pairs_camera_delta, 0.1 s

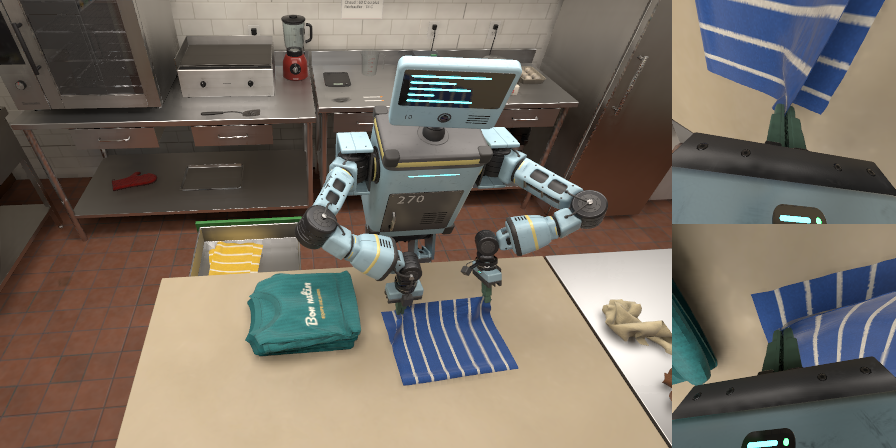R 212 286 1357, -3 76 65, 98 -10 15, 2. L 516 255 1404, 13 93 35, -16 -32 93, 2. Base. Camera 2004, 3 -75 -67

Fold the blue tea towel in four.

R: position x=+5 y=-9 z=-33 rotation rx=-0.7 ry=+0.0 rz=+0.0 grip=-2 | L: position x=+5 y=-9 z=-34 rotation rx=+0.0 ry=+0.1 rz=-0.9 grip=+1 | base forward=+0 left=+0 turn_left=+0.0
